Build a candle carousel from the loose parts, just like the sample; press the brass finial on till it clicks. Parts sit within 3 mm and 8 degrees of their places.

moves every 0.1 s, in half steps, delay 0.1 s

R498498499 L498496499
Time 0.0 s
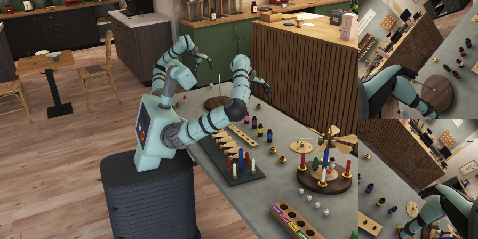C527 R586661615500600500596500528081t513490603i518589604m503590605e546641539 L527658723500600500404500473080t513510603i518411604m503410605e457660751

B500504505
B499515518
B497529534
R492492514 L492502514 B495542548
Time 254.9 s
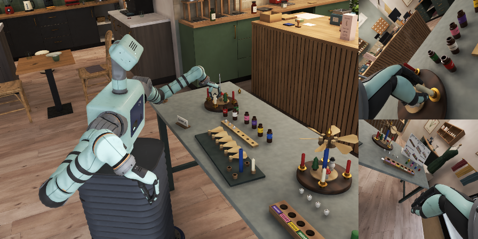C527 R470653433500600500596500473000t512536604i518544605m503541605e393655450 L542707726501600499401501483021t513478605i518444606m504444605e454686700

L499492502
L497480501t500499500
L497468501
L497458501
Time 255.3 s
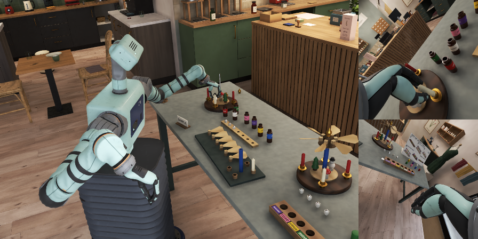C527 R470653433500600500596500473000t512536604i518544605m503541605e393655450 L542703726501600499401501483021t513478605i518444606m504444605e454684702

L498450496t500502500i500498500m500498500
L499452478500502500500t500506500i500495500m500495500
L502458459500506500500m500495500e504490505
L503464431500510500500e502496501
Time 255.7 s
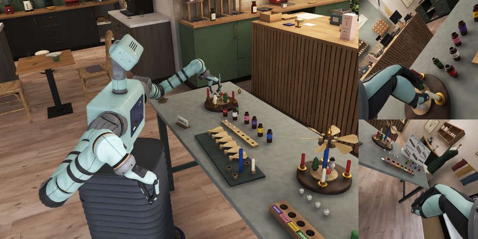C527 R470653433500600500596500473000t512536604i518544605m503541605e393655450 L543693719501600500401501486030t513482605i518439606m504439605e455680704

L503466408498512499500e502492504
L504470399498514499500e505490503
L504474396500516500500e512488503
L505478394500514500500e517486503
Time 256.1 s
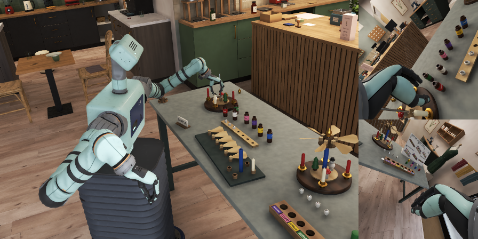C527 R470653433500600500596500473000t512536604i518544605m503541605e393655450 L544687697501600501400501496032t513483605i518439606m504439605e456678705

L505482394497514501500e525486502
L506484393497514501500e531484500
L506484393498514499500e537482497
L503486393498516499500e542482493
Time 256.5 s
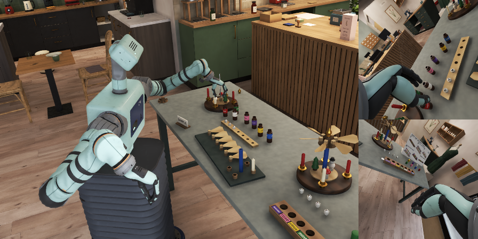C527 R470653433500600500596500473000t512536604i518544605m503541605e393655450 L546684676501600500400501505032t513483605i518439606m504439605e463674705

L503488393497516501500e549482490
L505488394497514501500e556482486
L506490393498514499500e563484478
L506490393498514499500e566490470
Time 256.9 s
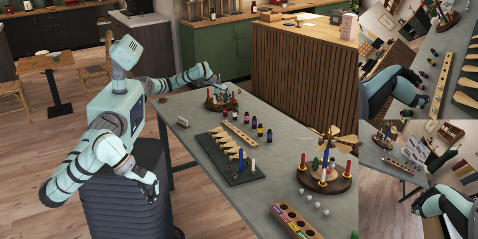C527 R470653433500600500596500473000t512536604i518544605m503541605e393655450 L547682653501600501401501516032t513483605i518439606m504439605e475670702

L506490393497514501500e571492462
L506492393497516501500e572500453
L506492393498516499500e573506444
L504492392498514499500e571508436
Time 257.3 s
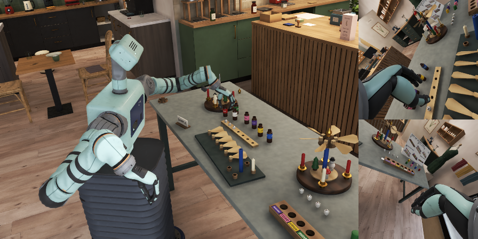C527 R470653433500600500596500473000t512536604i518544605m503541605e393655450 L549681629500600500404500527032t513483605i518439606m504439605e491669692

L504496392498514499500e566510428
L506496393498514499500e562510423
L506496393498514499500e556510417
L506498393498514499500e551510414
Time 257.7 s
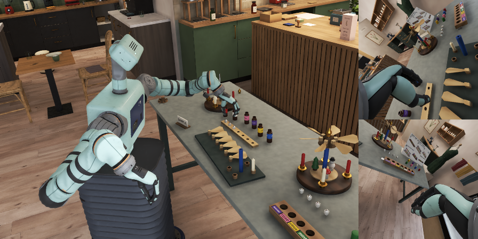C527 R470653433500600500596500473000t512536604i518544605m503541605e393655450 L551681606501600500407500536032t513483605i518439606m504439605e505670676

L503500393497516501500e544508412
L503502393497516501500e536508409
L505504394498514499500e530506408
L505508394498514499500e522508408
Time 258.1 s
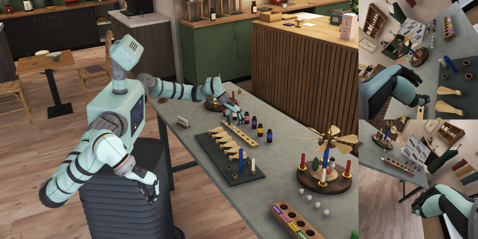C527 R470653433500600500596500473000t512536604i518544605m503541605e393655450 L553682582500600500411500546032t513483605i518439606m504439605e514671657

L504512396498514499500e515508408
L505518402498514499500
L504522411498512499500
L500522439498510499500
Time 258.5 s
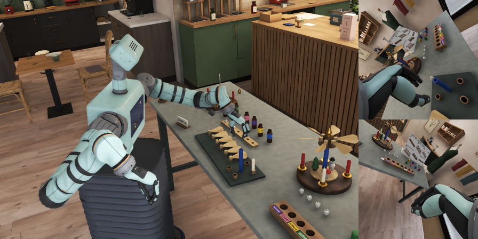C527 R470653432500600500596500473000t512536604i518544605m503541605e393655450 L555686560500600500416500555032t513483605i518439606m504439605e516672638

L500518469
L499508490498502499500
hold
L499498502
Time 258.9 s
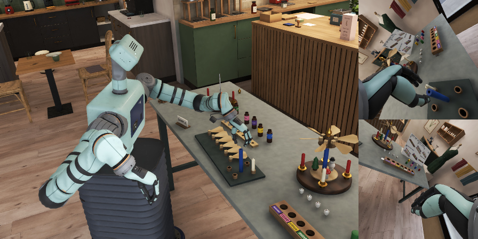C527 R470653433500600500596500473000t512536604i518544605m503541605e393655450 L555689556500600500418500557032t513483605i518439606m504439605e516673635

L499498502
hold
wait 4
L500496504
hold
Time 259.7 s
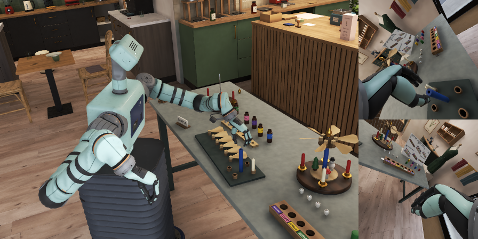C527 R470653433500600500596500473000t512536604i518544605m503541605e393655450 L555689556500600500418500557032t513483605i518439606m504439605e516673635

hold
L498498503
hold
Lt500495500i500504500m500503500
L497508501t500495499i500504499m500501499
L497520501t500490498i500507498m500503499
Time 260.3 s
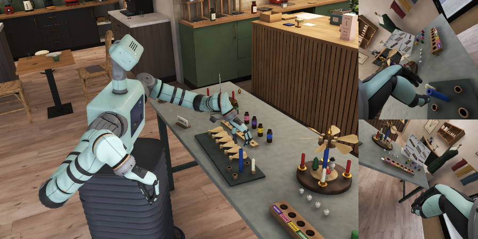C527 R470653433500600500596500473000t512536604i518544605m503541605e393655450 L555689556500600500418500557029t513481605i518440606m504440605e515674635

L499530502t500498500i500502500m500501500
L499534502t500495499i500504499m500502500
L498530503t501493498i500505499m500503499
L498522503t500501500i500499500m500499500
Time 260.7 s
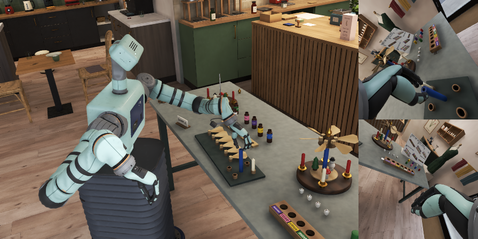C527 R470653433500600500596500473000t512536604i518544605m503541605e393655450 L555697556500600500418500557019t513476604i518445605m504442605e514678636

Lt500504501m500501501
L497500501t499506502i500496501m500500501
hold
L498498503t500496500i500504500m500504500
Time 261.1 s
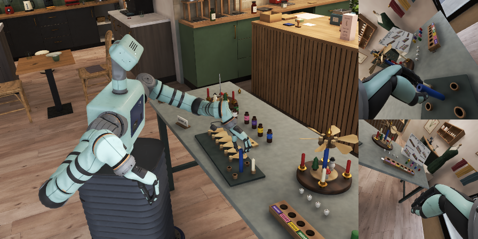C527 R470653433500600500596500473000t512536604i518544605m503541605e393655450 L555699555500600500418500557023t513479605i518443605m504443605e513679636

Lt500493500m500505500
Lm500505500
Lt500495500i500504500m500505500
Lt500500499i500499500m500505500
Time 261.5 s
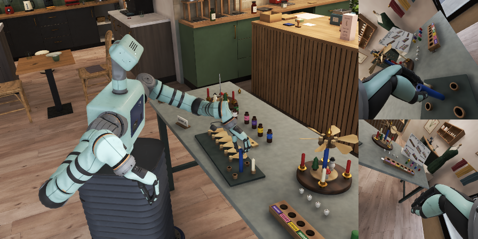C527 R470653433500600500596500473000t512536604i518544605m503541605e393655450 L555699556500600500418500557014t513473605i518447605m504447605e513679636

Lm500505500
Li500499500
Lt501493498i500505499m500500499
Lt501487497i500508498m500501498
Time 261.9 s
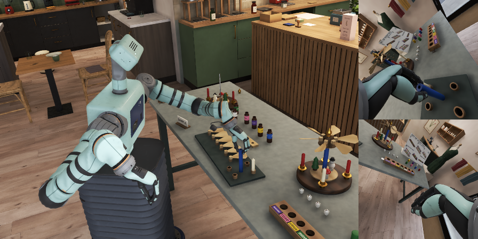C527 R470653433500600500596500473000t512536604i518544605m503541605e393655450 L555699556500600500418500557012t513474604i518446605m504452606e513679636

Lt501490498i500506499m500500499
Lt500494499i500504499
Lt501494499i499506499m500501500
Lt501492498i499508498m500502499
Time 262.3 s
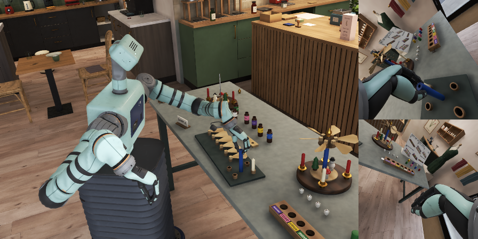C527 R470653433500600500596500473000t512536604i518544605m503541605e393655450 L555699556500600500418500557010t512471604i518446606m503451605e513679636

hold
Lt502491497
L499488502
L499470502
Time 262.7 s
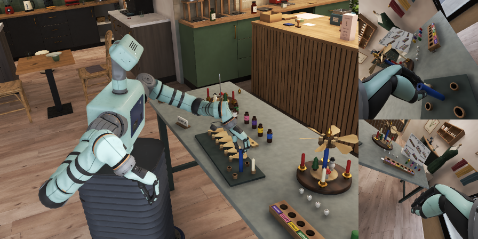C527 R470653433500600500596500473000t512536604i518544605m503541605e393655450 L555698556500600500418500557009t512471604i518447606m503451604e513678636

L499456502
L499452502
L497454512500498500500
L498458529500496500500
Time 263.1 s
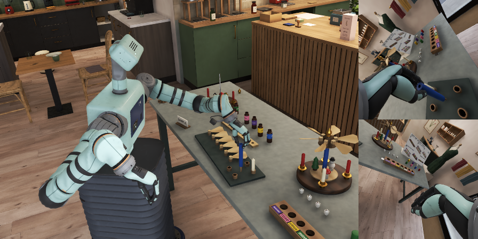C527 R470653432500600500596500473000t512536604i518544605m503541605e393655450 L555689556500600500417500556009t512471604i518447606m503451604e516674636

L499458551500492500500
L499452577500486500500
L500452594502484501500i499508497m500501500
L498456600502484501500t502490497i499509497
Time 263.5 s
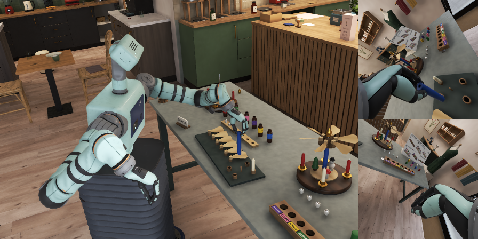C527 R470653433500600500596500473000t512536604i518544605m503541605e393655450 L555680571500600500413500549009t512471604i518447606m503451604e517669647

L497460602500484500500t502488496i499510496m500502499e492482573
L499462603500484500500i500511496e487482574
L499466603502484501500e481474575
L499466603502484501500e477470575
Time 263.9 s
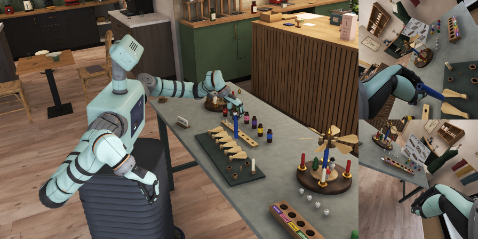C527 R470653433500600500596500473000t512536604i518544605m503541605e393655450 L554672593501600500407501538008t512471604i518447605m503452604e513665665

L499466603502482501500e472472575
L500468606502482501500e468472574
L500468606502484501500e463472571
L499470603499484502500e458474568
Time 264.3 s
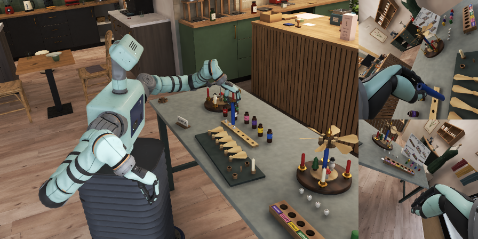C527 R470653433500600500596500473000t512536604i518544605m503541605e393655450 L554665616501600500403500526008t512471604i519447605m503452604e505659681

L499470603500484500500e454476563
L500470606502484501500e451476556
L500470606502484501500e448478553
L498472605502484501500e450482546
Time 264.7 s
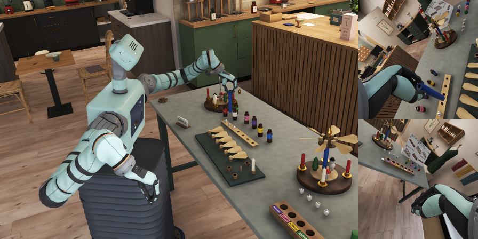C527 R470653433500600500596500473000t512536604i518544605m503541605e393655450 L554658642500600500401500513008t512471604i519447605m503452604e494654694

L499474603502482501500e454484540
L499474603500482500500e455486533
L499474603500484500500e455490531
L498474605503484499500t504488496i498511496m500500501e462492523
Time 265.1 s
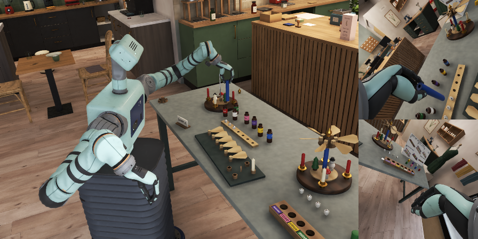C527 R470653433500600500596500473000t512536604i518544605m503541605e393655450 L554653661500600499400500502008t512471604i519447605m503452604e483651702

L498476605503484499500e471496517
L498476605502484501500e475502513
L500478606502482501500
L501478604502482501500
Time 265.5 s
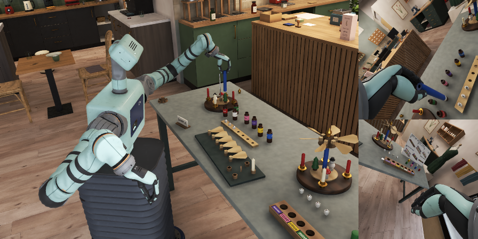C527 R470653433500600500596500473000t512536604i518544605m503541605e393655450 L553648685500600500401500489009t513471604i517447605m503452605e477650705

L498480605503484499500e490500505
L499480608501484498500e500504500
L500482606500482500500e503494499
L500484606502482501500e506486499
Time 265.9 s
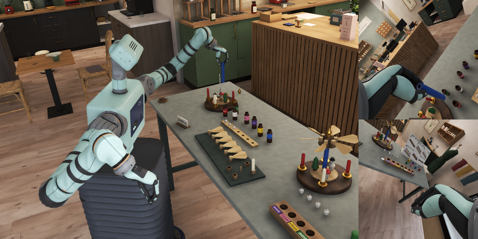C527 R470653433500600500596500473000t512536604i518544605m503541605e393655450 L553644708500600499403500477009t513471604i517447605m503452605e476649706

L498486605503484499500e511484497
L498488605503484499500e513484494
L498492605502482501500e519474493
L499498603502482501500
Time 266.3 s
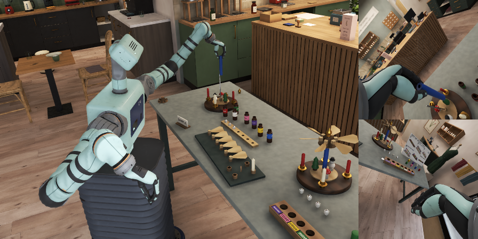C527 R470653433500600500596500473000t512536604i518544605m503541605e393655450 L553642734500600499407499464009t513471604i517447605m503452605e479644705

L501504585503486499500t501488496m500501499
L500508557503490499500
L497510531
L499508513503496499500
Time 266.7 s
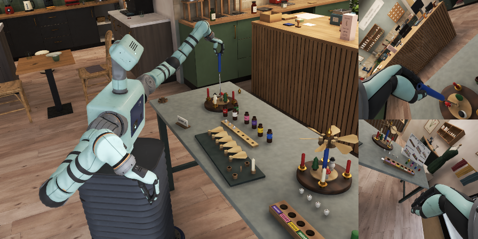C527 R470653433500600500596500473000t512536604i518544605m503541605e393655450 L553644745500600499409499459008t512471604i517447605m503452605e481640704

L500506504
hold
hold
hold
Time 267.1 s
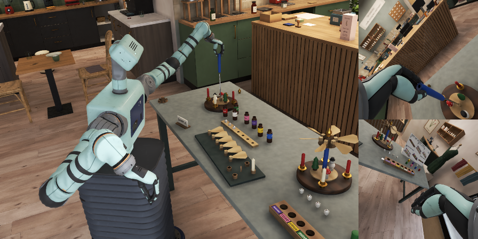C527 R470653433500600500596500473000t512536604i518544605m503541605e393655450 L553645745500600500409500457008t512471604i517447605m503452605e480641704

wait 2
L498496496
L496496495
L497498498
hold
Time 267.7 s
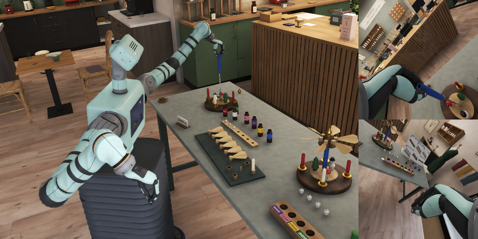C527 R470653433500600500596500473000t512536604i518544605m503541605e393655450 L553645745500600500409500458008t512471604i517447605m503452605e480642704

hold
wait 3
L497498498
L497502498
L497504498
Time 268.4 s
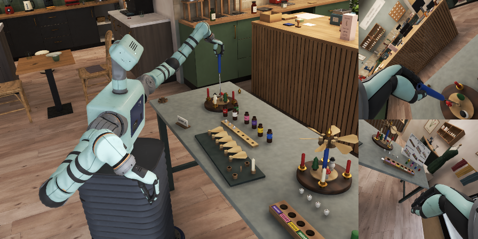C527 R470653433500600500596500473000t512536604i518544605m503541605e393655450 L553645744500600500409500458008t512471604i517447605m503452605e480642704

L497506498
L498508499
L497508501
L497508501
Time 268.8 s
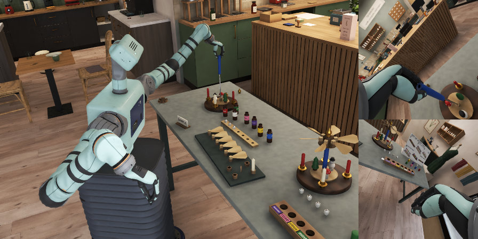C527 R470653433500600500596500473000t512536604i518544605m503541605e393655450 L553648744500600500409500458008t512471604i517447605m503452605e479644705

L494508501498500499500
L494508501497500498500
L493506503498500496500
L493506503498500496500
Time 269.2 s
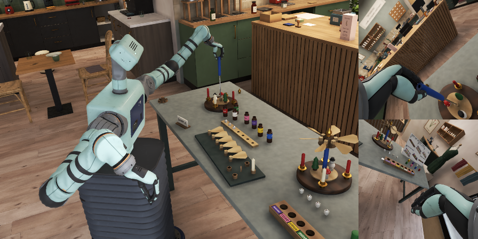C527 R470653433500600500596500473000t512536604i518544605m503541605e393655450 L552650745502600499409501458008t512471604i517447605m503452605e478646705

hold
hold
L497514501
L497536501
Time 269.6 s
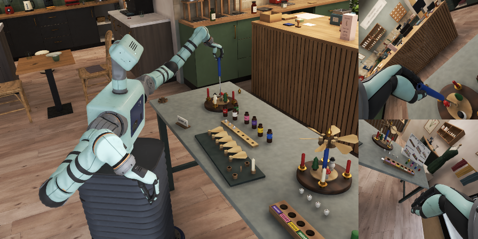C527 R470653433500600500596500473000t512536604i518544605m503541605e393655450 L552652745502600498410501457008t512471604i517447605m503452605e477648706

L498556499
L497570501
L497576501
L498576499
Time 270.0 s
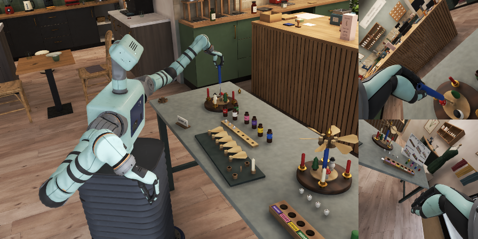C527 R470653433500600500596500473000t512536604i518544605m503541605e393655450 L552667745503600498409501457008t512471604i517447605m503452605e474659706

L498576499
L496572500
L496560500
L497548501t503489497i500512496m501501500
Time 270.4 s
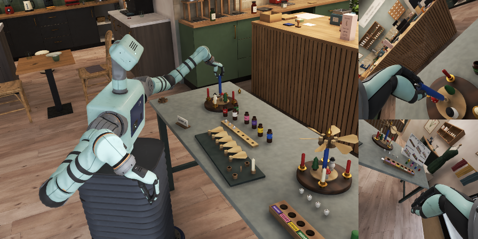C527 R470653433500600500596500473000t512536604i518544605m503541605e393655450 L552683745503600498410501457008t512470604i517447605m503451605e471669704

L498530499
L497514498
L497504498
hold
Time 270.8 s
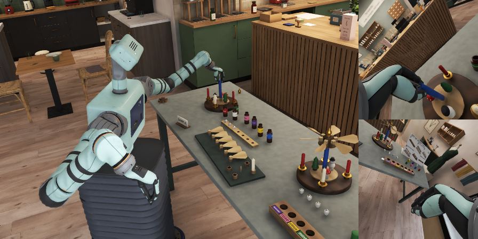C527 R470653433500600500596500473000t512536604i518544605m503541605e393655450 L552689745503600498410502457008t512470604i518447605m504451605e470671704

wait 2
Lt501495499i499506498m500501500
Lt500501500i500501500m500501500
Li500499500m500499500
Lt500502500i500499500m500498500
